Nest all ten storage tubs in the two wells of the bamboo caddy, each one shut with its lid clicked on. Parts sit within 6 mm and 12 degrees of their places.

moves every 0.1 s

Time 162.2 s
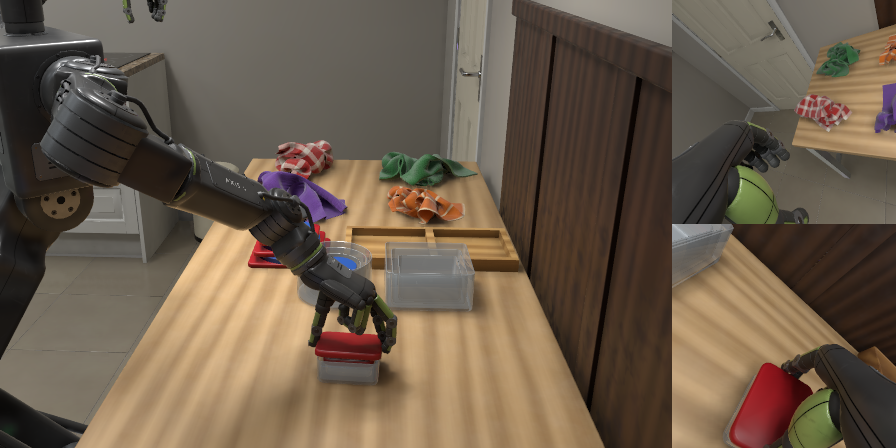C521 R505635475501600491599498487094t515491624i523600626m506600626r490543556l478542551e435546437 L388535683500600500422500438055t515488624i521418626m504418625r488417622l473416609e312537670

Rt501523504
Rt501528504i500489502m500491500
Rt502531503i499488502m500489499
R500500500500500500500t502532503i499487502
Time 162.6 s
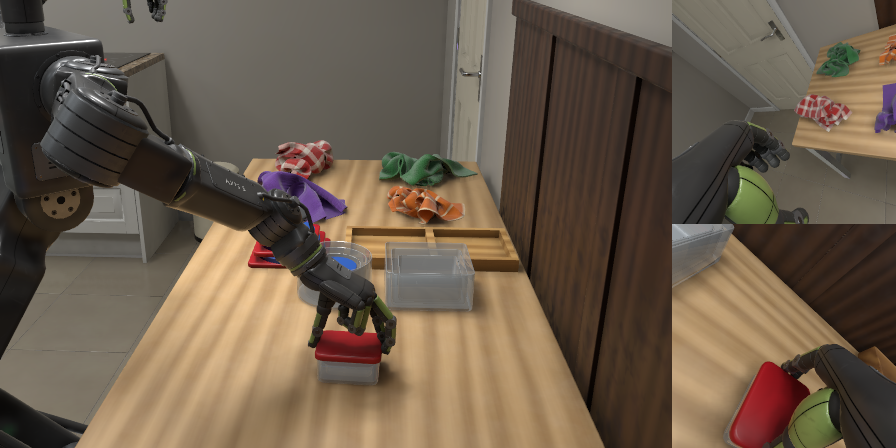C521 R505635475501600492599498487093t515492624i523600626m506600626r490543556l478542551e435546437 L388535683500600500422500438055t515488624i521418626m504418625r488417622l473416609e312537670

hold
Rm500489500
R500498501t501529503i500488502m500490500
R500493501t501527503i500489502
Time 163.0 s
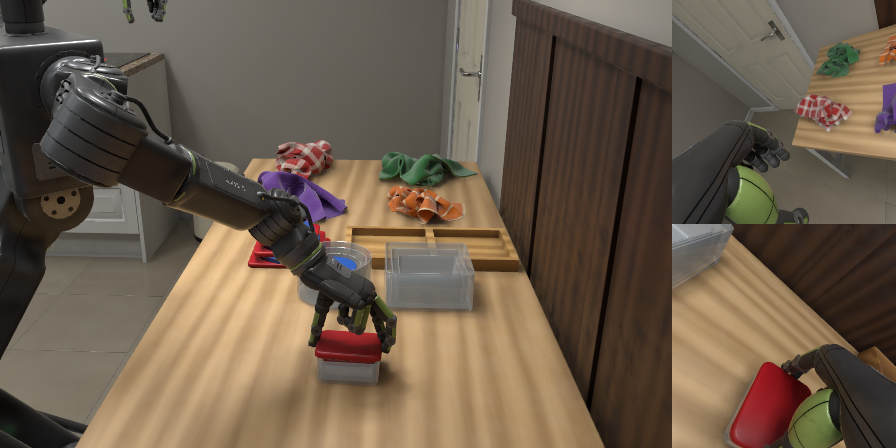C521 R505634475501600492599498487093t515492624i524600626m506600626r490543556l478542551e435546437 L388535683500600500422500438055t515488624i521418626m504418625r488417622l473416609e312537670

R500490500
R500492500t501525503i499490502m500491500
Ri499491502
Rt501524503m500492500
R500499500
hold
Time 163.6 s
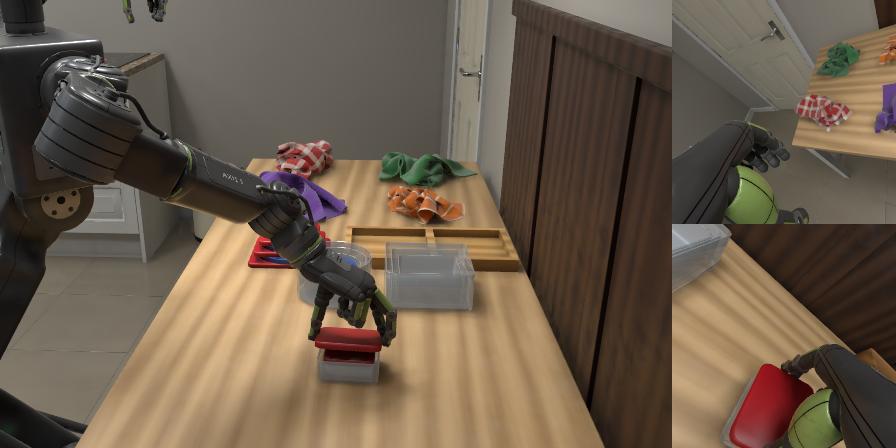C521 R505632475501600492599498487093t515492624i524600626m506600626r490543556l478542551e433545436 L388535683500600500422500438055t515488624i521418626m504418625r488417622l473416609e312537670

R500497500
R500495500
R500495500t501523503
R499497500500501500500
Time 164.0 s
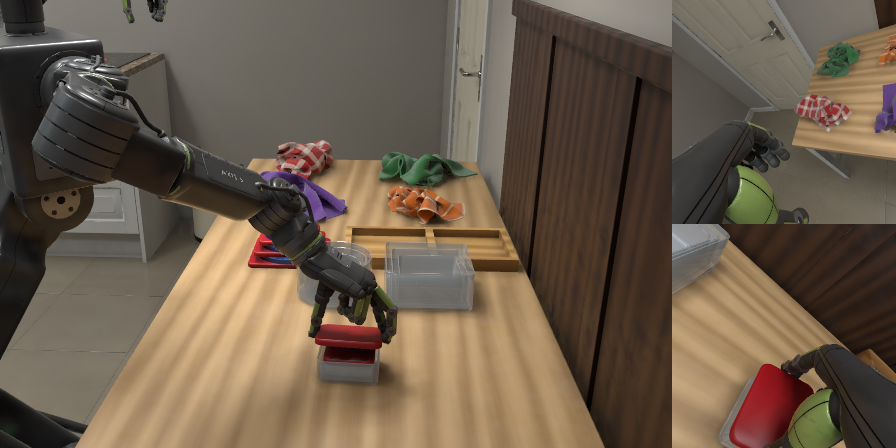C521 R505631475501600492599498487093t515492624i524600626m506600626r490543556l478542551e433545436 L388535683500600500422500438055t515488624i521418626m504418625r488417622l473416609e312537670

R499498501
hold
hold
hold
R502501501505500501500
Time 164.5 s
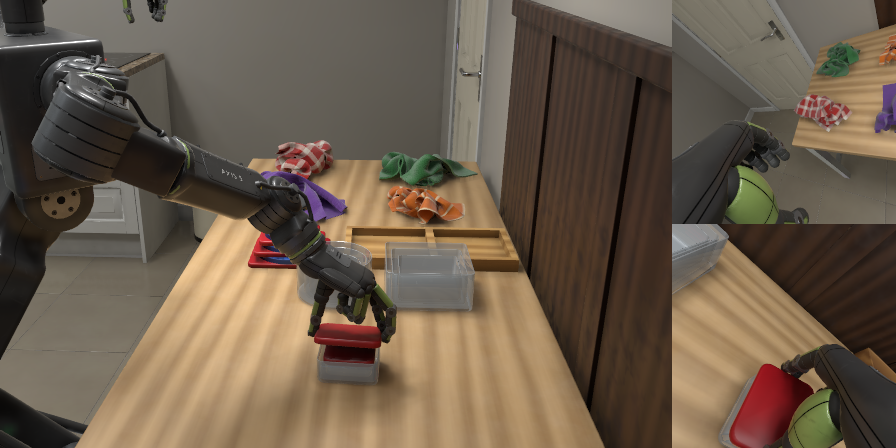C521 R505630475501600492599498486093t515492624i524600626m506600626r490543556l478542551e433545436 L388535683500600500422500438055t515488624i521418626m504418625r488417622l473416609e312537670

R503504502510501502500e495503498
R503505502510501502500
R502506502507501501500
R501507501504500501500
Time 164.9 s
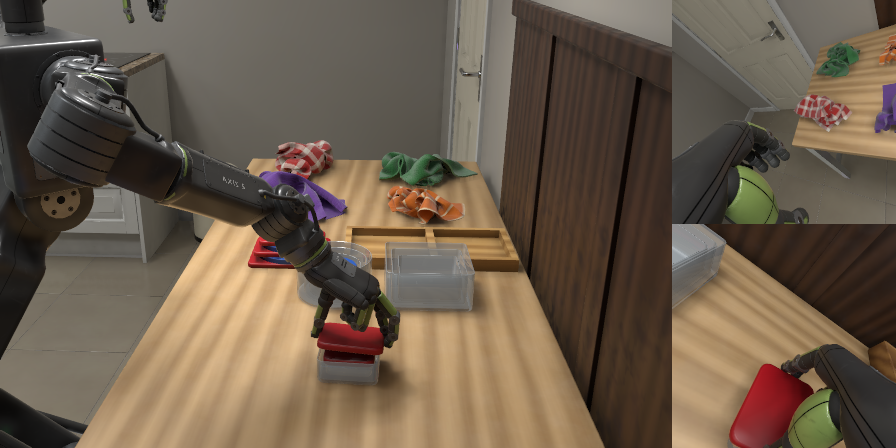C521 R506633477499600505599502485093t515492624i524600626m506600626r490543556l478542551e432546436 L388535683500600500422500438055t515488624i521418626m504418625r488417622l473416609e311537670

R500506501
R499504500500500500500t502522503i500492501
R499501499
R497500498
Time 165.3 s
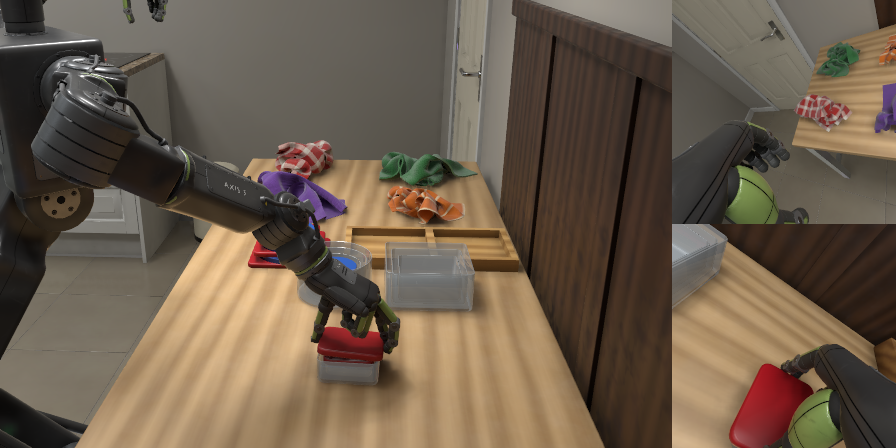C521 R506635477498600506599502485093t515492624i524600626m506600626r490543556l478542551e432546436 L388535683500600500422500438055t515488624i521418626m504418625r488417622l473416609e311537670

R496500498501500499500
R497501497502500497500
R497502497504500496500
R497504497504500496500t500521503m500493500
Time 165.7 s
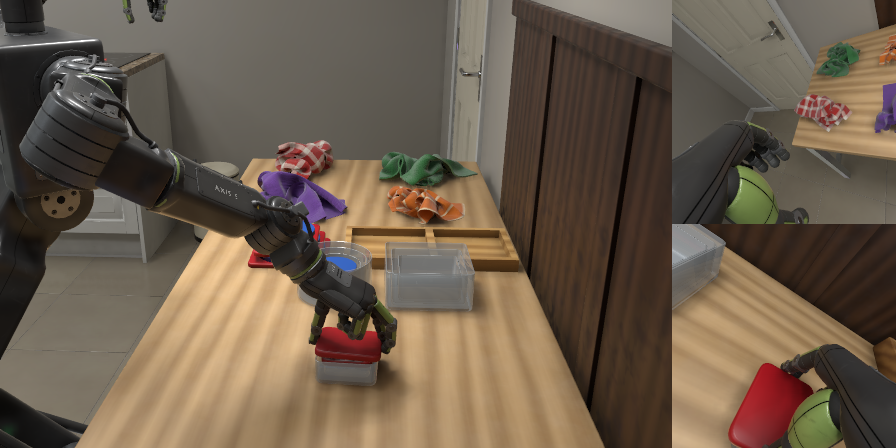C521 R505635476502600509599500486093t516492624i524600626m506600626r490543556l478542551e429546435 L388535683500600500422500438055t515488624i521418626m504418625r488417622l473416609e311537670

R498506497503500496500
R498506498502500498500
R498507498t499521504i499492502
R499507498t498520504m500493501
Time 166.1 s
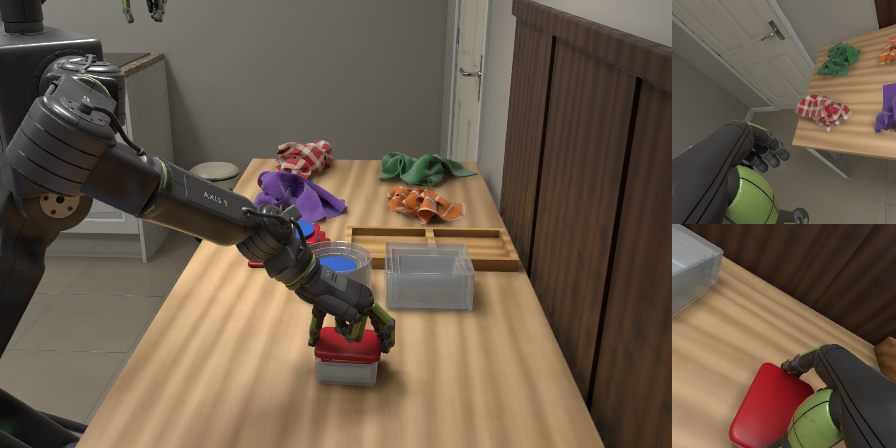C521 R505635476506599513599496486094t517492624i524601626m506600625r490543556l478542551e427548435 L388535683500600500422500438055t515488624i521418626m504418625r488417622l473416609e311537670

Ri499492502m500493501
Rt498525504i499490502m500491501
Rt499527503i499488502m500489500
Rt499529503i499487502
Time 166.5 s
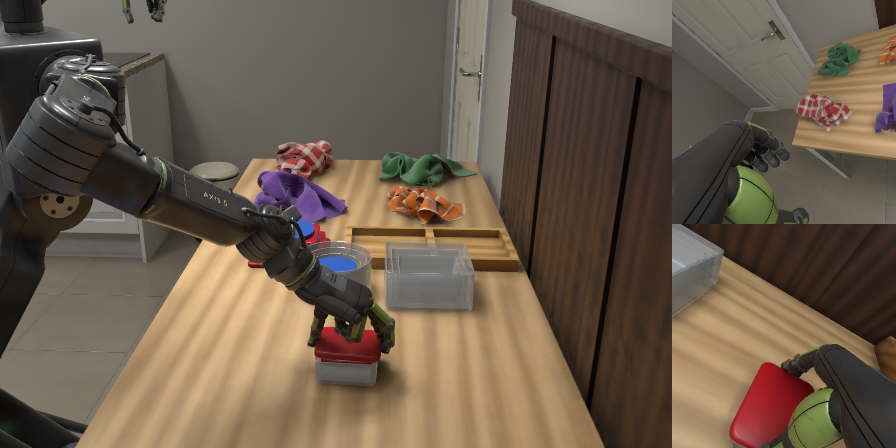C521 R505636476506599513599496486094t516492624i524601626m506601626r490543556l478542551e427548435 L388535683500600500422500438055t515488624i521418626m504418625r488417622l473416609e311537670

R499503495m500488500
R498501493500500500500t499521503i499492502m500491501
R498500494t499506502i500497501m500497501
Rt500498500i500502500m500501500
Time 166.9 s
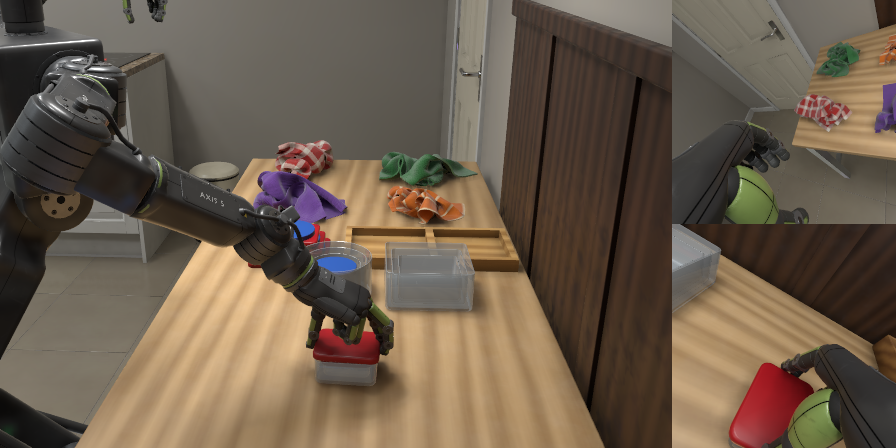C521 R504635474506599514599496486096t516491624i524601626m507601626r490543556l478542551e425547434 L388535683500600500422500438055t515488624i521418626m504418625r488417622l473416609e311537670

R499500499t500497499m500503500
R500499500m500503500
hold
R500498500
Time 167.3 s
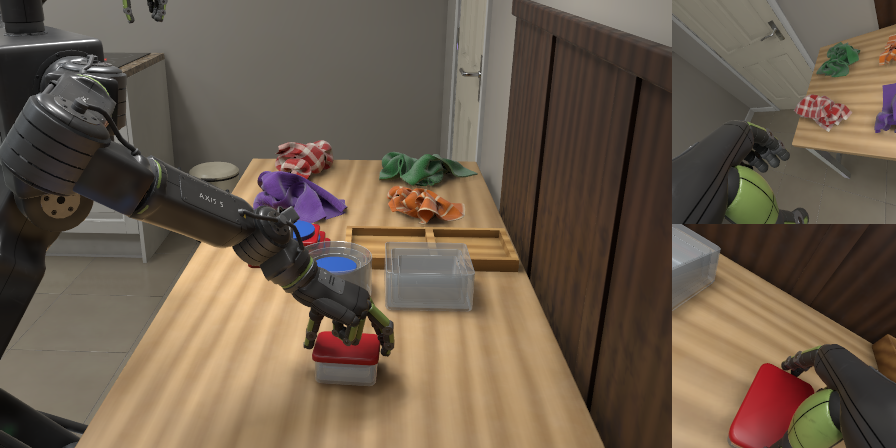C521 R504636474506599514599496486096t516489623i524603625m507604626r490543556l478542551e425547434 L388535683500600500422500438055t515488624i521418626m504418625r488417622l473416609e311537670

R500496500t500499500i500502500m500502500r500498504l501498502
R500493501t499499500r500499504l501497503
R500486501i499502500r500498507l500498505
R499482500m500501499
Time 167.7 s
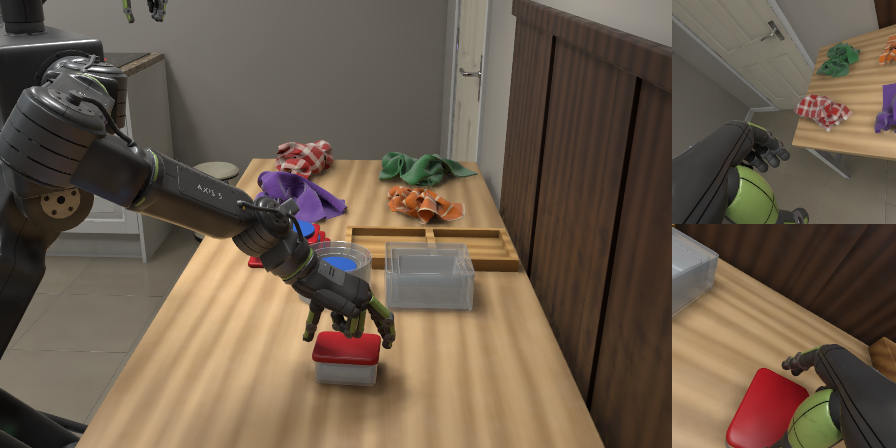C521 R504631474506599513599496486096t515488623i524604625m507606626r490541561l478539555e424545434 L388535683500600500422500438055t515488624i521418626m504418625r488417622l473416609e311537670

R499487501r500500504l500500503
R500495501r500500502
Ri500501500r500500502l501500502
hold
Rr500500502l500500502
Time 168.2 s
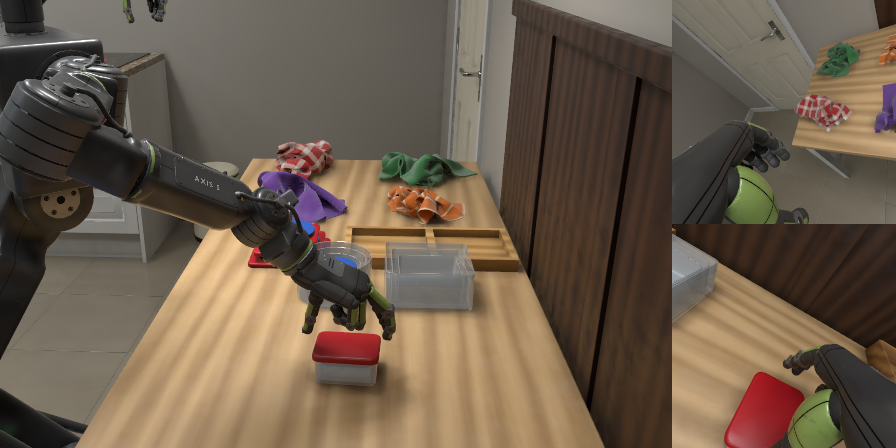C521 R504629474506599513599496485096t515488623i524606624m507606625r490541565l479539558e423543434 L388535683500600500422500438055t515488624i521418626m504418625r488417622l473416609e311537670

hold
R500499500l500500501
R500496500
R500494500
hold
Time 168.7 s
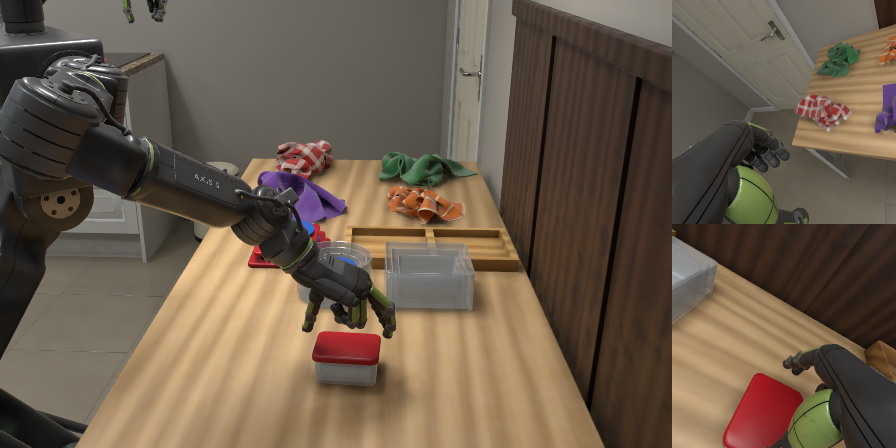C521 R504628474506599513599496486096t515488623i524606624m507606625r490541566l478539559e423542434 L388535683500600500422500438055t515488624i521418626m504418625r488417622l473416609e311537670

hold
hold
B500497495
B498487481
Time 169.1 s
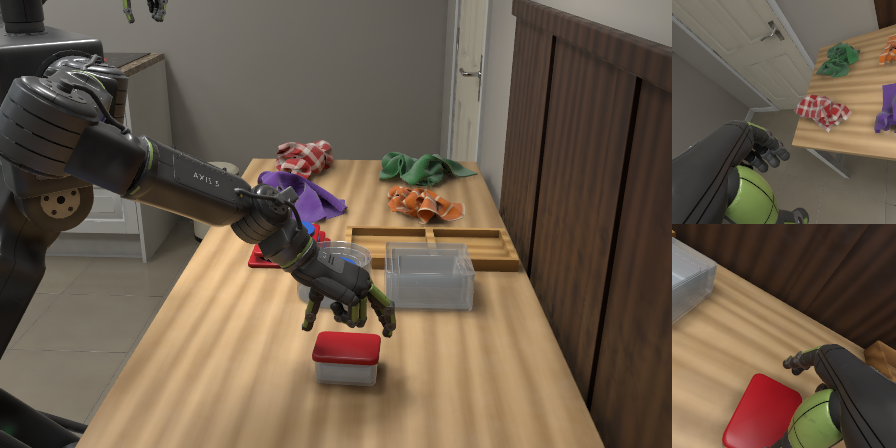C521 R504627473507599513599495485096t515488623i524606624m507606625r490541566l478539559e422542433 L389535683500600500421500438055t515488624i521418626m504418625r488417622l473416609e312537670

B496475463
R502502496 B494466450
B493463446
B493466450
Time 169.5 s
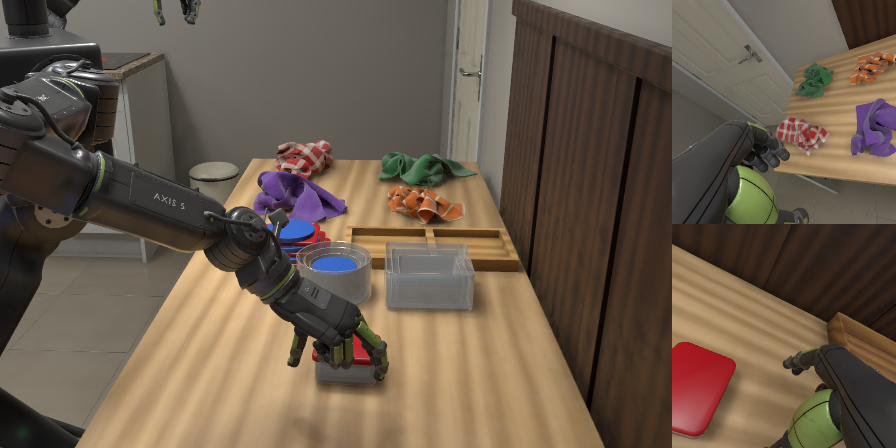C521 R499627448508599512596496474096t515488623i524606624m507606625r490541566l478539559e412542415 L410535670500600500415500448055t515488624i521418626m504418625r488417622l473416609e336536665

B495475462
B498487480
hold
hold
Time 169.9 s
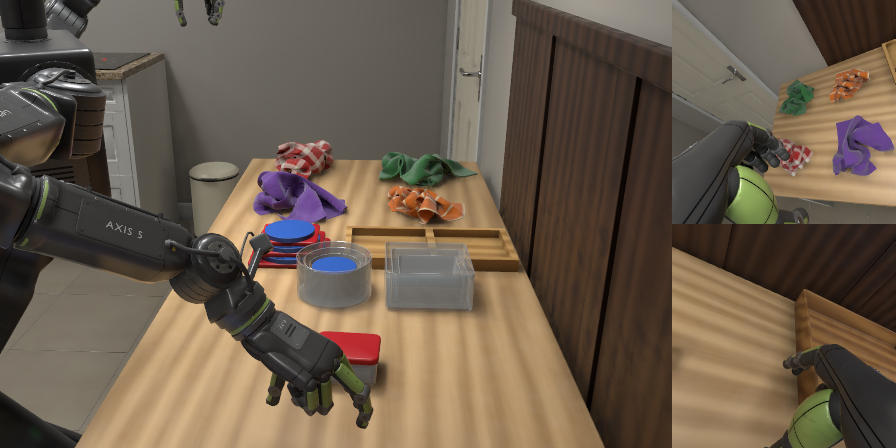C521 R493628427509599512594496465096t515488623i524606624m507606625r490541566l478539559e405542406 L425534656500600501410500456055t515488624i521418626m504418625r488417622l473416609e347537660

hold
hold
hold
hold
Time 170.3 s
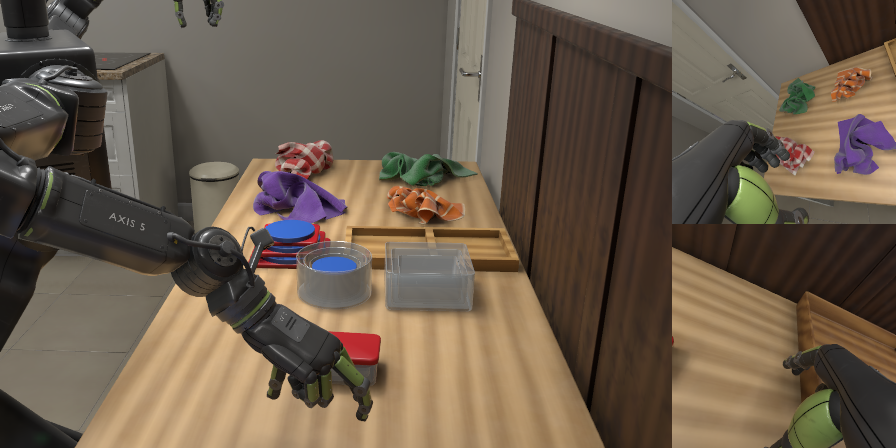C521 R494627428509599512594496465096t515488623i524606624m507606625r490541566l478539559e406542406 L425535657500600500410500456055t515488624i521418626m504418625r488417622l473416609e347536661

hold
hold
hold
R509499503500495500500t500502501i500498501m500497501
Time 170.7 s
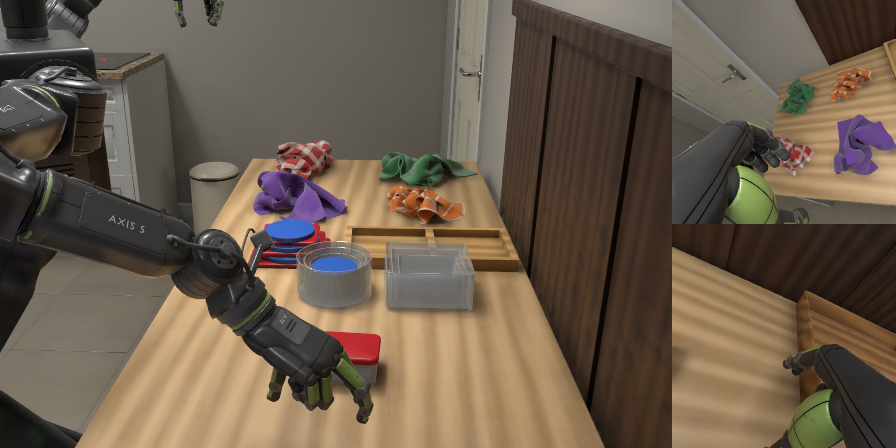C521 R493628428509599512594496465096t515488623i524606624m507606625r490541566l478539559e406542406 L425535657500600500410500456055t515488624i521418626m504418625r488417622l473416609e347536661

R520500504499490501500t500504501i500495501m500494500
R531502507499483502500t500505501
R537502511499477502500t500505501m500499500
R532502513499479501500t500511503i500495502m500496501r500500498l501500498
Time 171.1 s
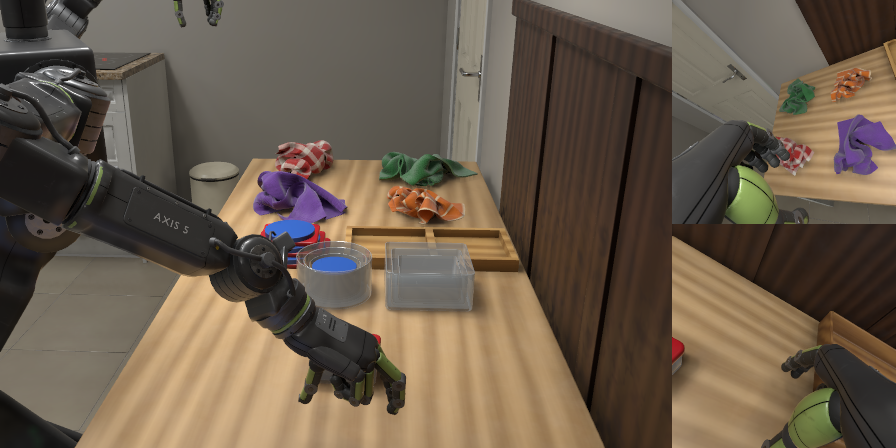C521 R504628430505599512599497484094t515492624i524601625m507601625r490541566l478539559e421538408 L424535657500600500410500456055t515488624i521418626m504418625r488417622l473416609e347537661

R522501511499483500500t500503501i500498500m500497500r500500499l501500500
R517500509499485500500t500506502i500496501m500494500r500500498l500500499e522499506
R516499509499485500500t500508501i500494500m500494500r500500497l500500497
R516499512499483500500t500510501i500497500l501500497
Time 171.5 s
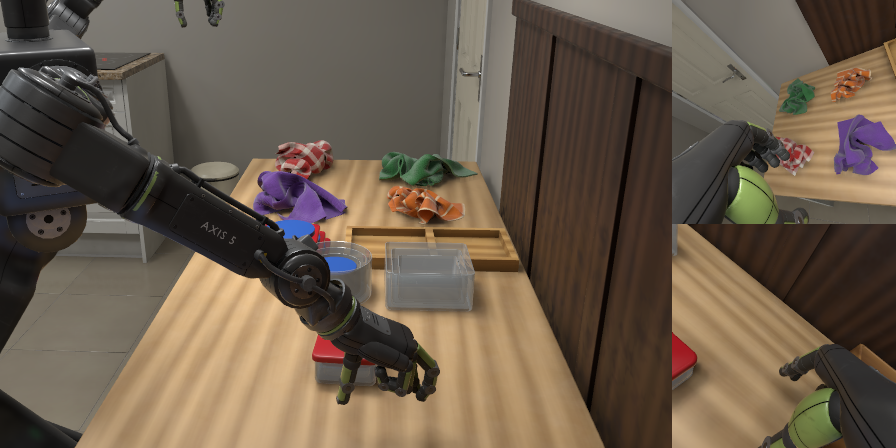C521 R515628435501599511599497513079t515500626i523593628m507596625r490541564l479539558e432537410 L425535657500600500410500456055t515488624i521418626m504418625r488417622l473416609e347537661

R516499516498478500500t500506501i500501499r500500497l501501497
R516499520498475500500t500488498i501511497m500507500r500500502l500500502
R512499525498471499500i501511497r500500502l500500502
R506499529498468499500i501510497l500499503
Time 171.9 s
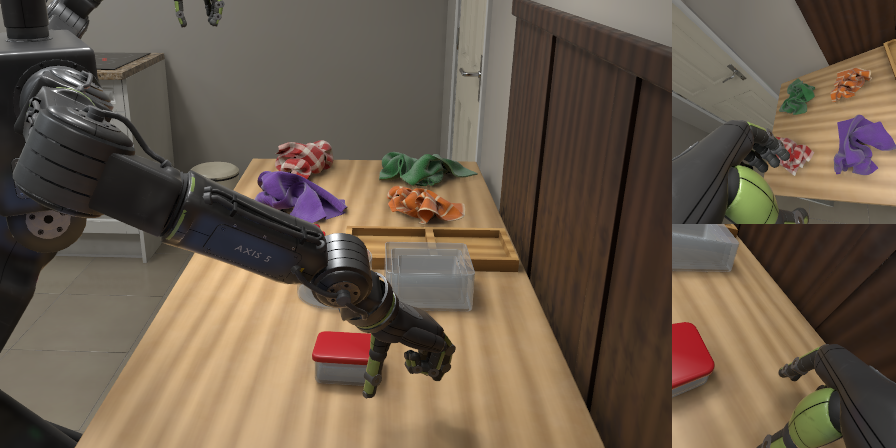C521 R522628443497600508588499548084t515497626i523594628m507599626r490540564l479539557e439546412 L425535657500600500410500456055t515488624i521418626m504418625r488417622l473416609e347537661

R498499534498467499500r500500502l500500502
R490499537498467499500i500505498
R481499538498467499500i500505498
R474500539498469498500
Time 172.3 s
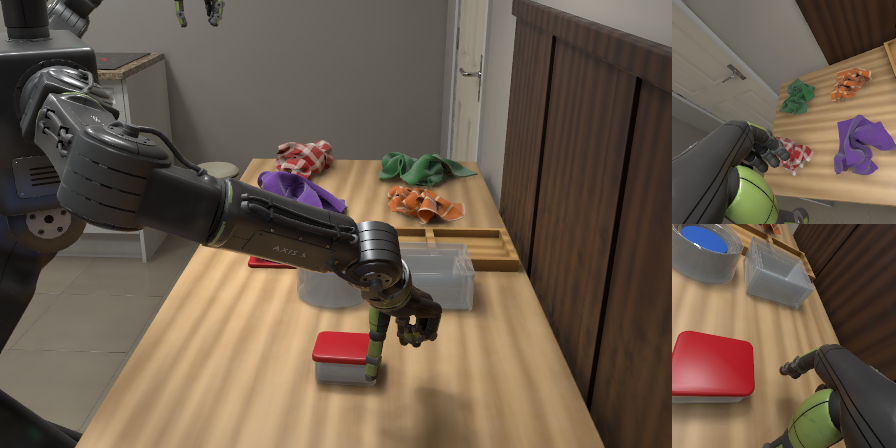C521 R519629459495600503554500584090t515493625i523596627m507601626r490540566l479539559e446551415 L425535657500600500410500456055t515488624i521418626m504418625r488417622l473416609e347537661

R471500537499472498500
R469500534499475499500
R473499527499481499500
R481499518500488499500
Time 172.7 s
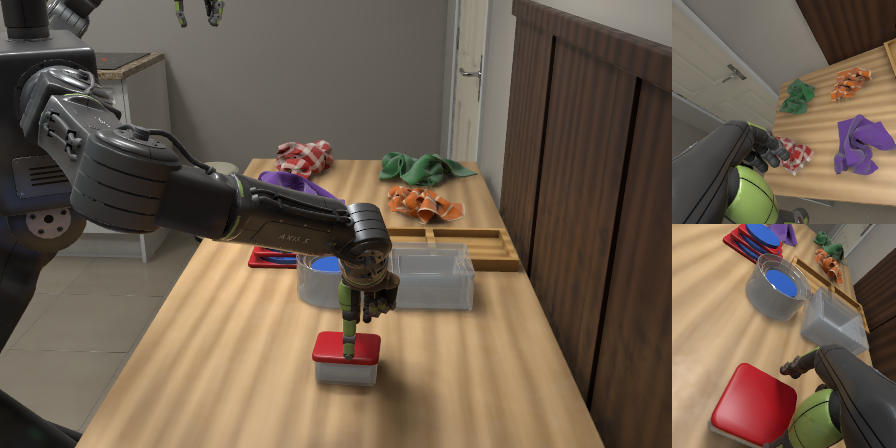C521 R507629474497600499519501598090t515493625i523596627m507601626r490540566l479539559e448552416 L425535657500600500410500456055t515488624i521418626m504418625r488417622l473416609e347537661

R490499509500494500500
R496499503
hold
hold
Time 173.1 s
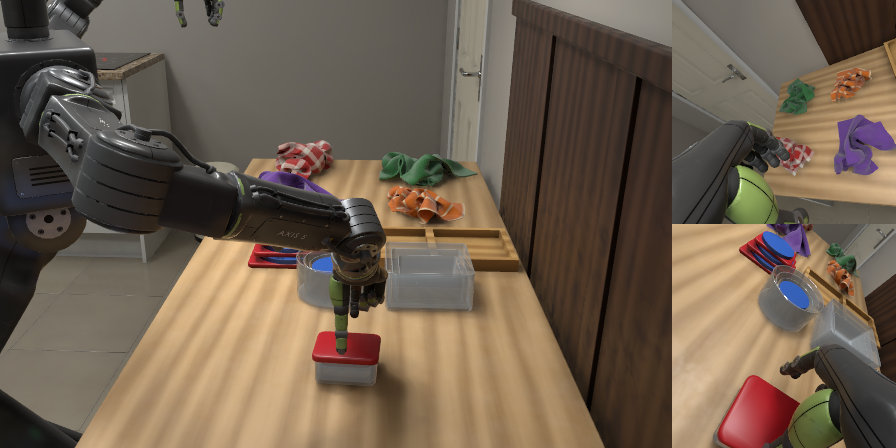C521 R505629477497600499514502599090t515493625i523596627m507601626r490540566l479539559e448552416 L425535657500600500410500456055t515488624i521418626m504418625r488417622l473416609e347537661

R500499495498500498500
R500498492497500497500
R500498495498500498500
hold
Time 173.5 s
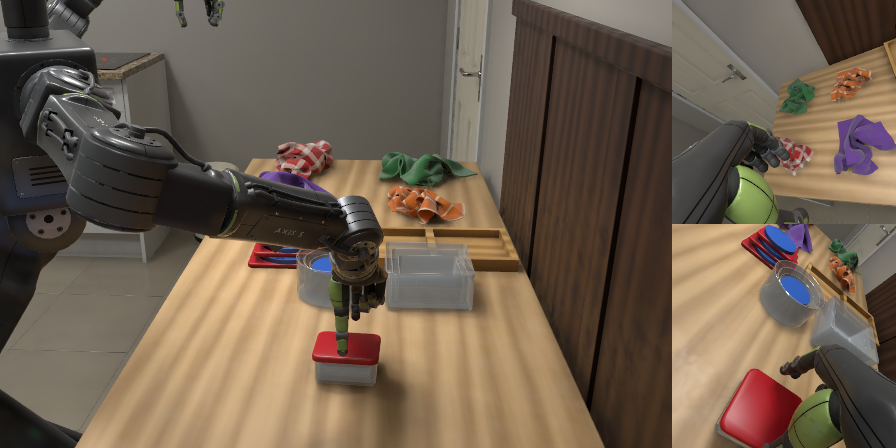C521 R505629474500600496514504599090t515493625i523596627m507601626r490540566l479539559e447551415 L425535657500600500410500456055t515488624i521418626m504418625r488417622l473416609e347537661

hold
R499506499
R499512500
R499514500
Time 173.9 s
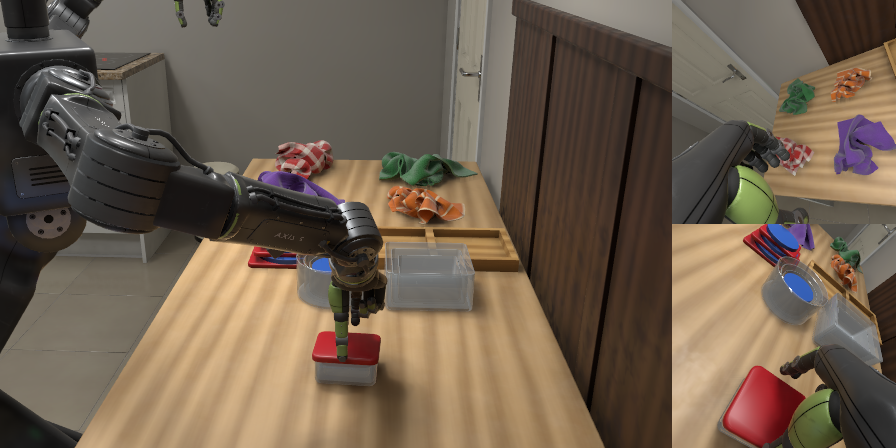C521 R505632474500600496514504599090t515493625i523596627m507601626r490540566l479539559e448552416 L425535657500600500410500456055t515488624i521418626m504418625r488417622l473416609e347537661

R499512500t500504500i500502499m500496500
R499508500i500496499
Rt500504500m500496500
R499500500t500503500i501497498m500496500
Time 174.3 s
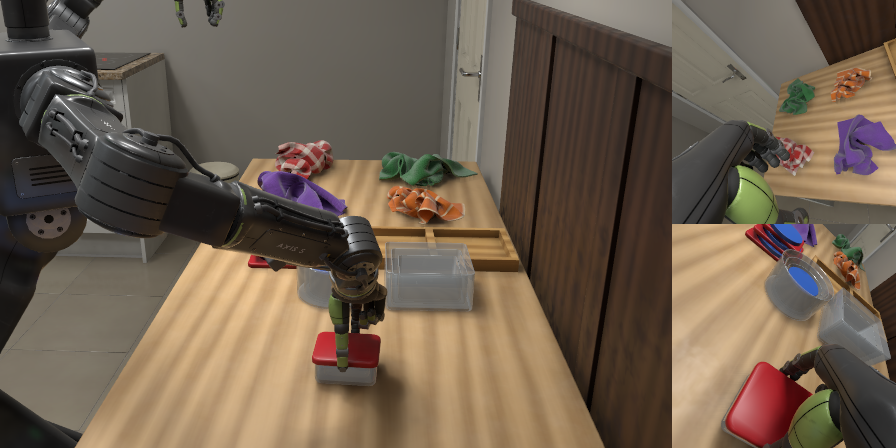C521 R505635474500600496514504599083t515497625i523593627m507597626r490540566l479539559e449553417 L425535657500600500410500456055t515488624i521418626m504418625r488417622l473416609e347537661

Rt500499500i501508499m500496500
Rt500501500i500503499m500500499
Rt500506501i500498500m500499500r500500499l500500499
Rt500512501i499493500m500497500r500500497l500500497
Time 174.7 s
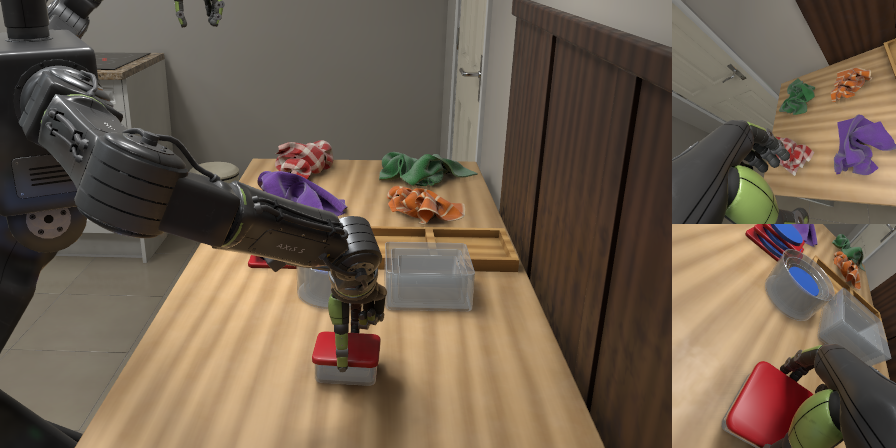C521 R505636474500600496514504599082t515498625i524595626m506595625r490540566l479539559e449553417 L425535657500600500410500456055t515488624i521418626m504418625r488417622l473416609e347537661

Rt500512501i500494500m500495500l501500497
Rm500495500r500500497
Rt500510501i500494501m500494500r500500497l501501498
Rl501501498
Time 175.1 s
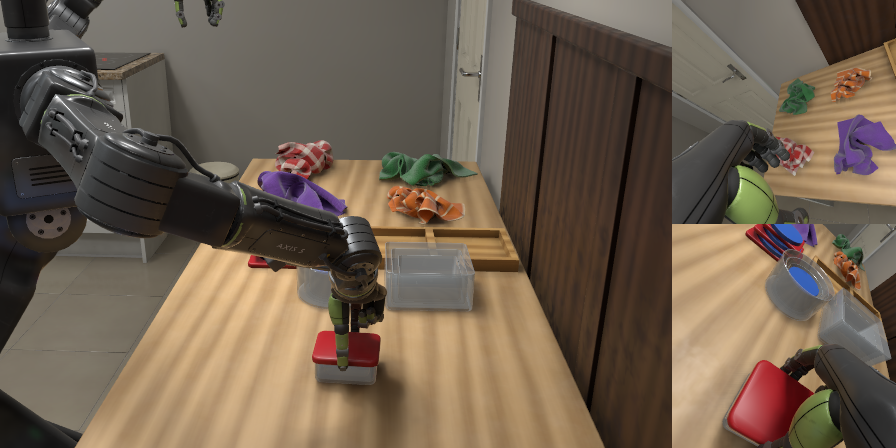C521 R505636474500600496514504599078t515501625i524594625m507594625r490540562l479539556e449553417 L425535657500600500410500456055t515488624i521418626m504418625r488417622l473416609e347537661

Rr500500497l500500498
Rr500500497l500500498
hold
Rt501511500r499501497l500501498
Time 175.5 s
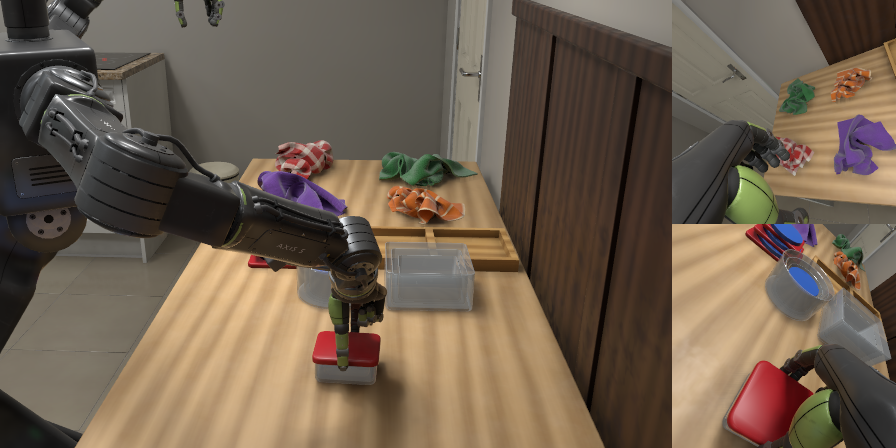C521 R505636474500600496514504599078t515500625i524593626m507594625r491540558l479540553e449553417 L425535657500600500410500456055t515488624i521418626m504418625r488417622l473416609e347537661

hold
R498497500498500500500t501519500i499491500m500490499l500501499
R497496501495500500500t501528499i499486500m499486499r500502499
R498496501495500500500t501526499i499487500m499487499l500501499
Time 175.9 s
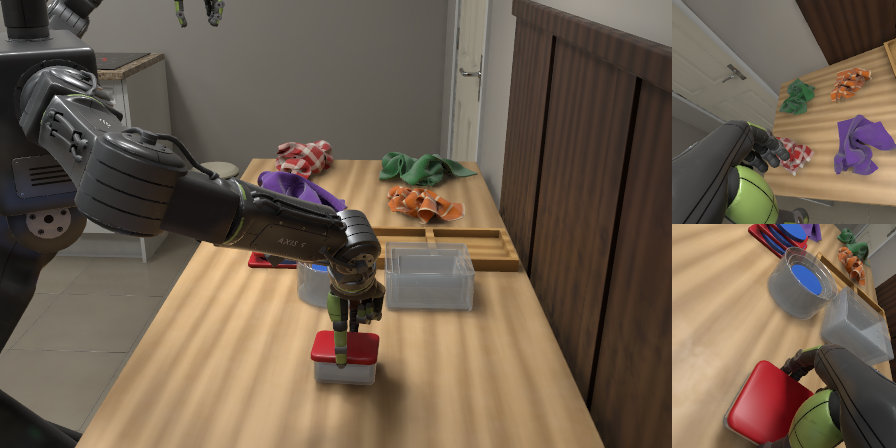C521 R504635474500600491514509599077t515501625i523593626m506593625r490542557l478541552e449553417 L425535657500600500410500456055t515488624i521418626m504418625r488417622l473416609e347537661

R499497500t501524499
R499499499t501521500i500490501m500490500
R499501498503500500500t501518500i500491500m500491499
R499502497505500500500t500515501i500492501m500492500
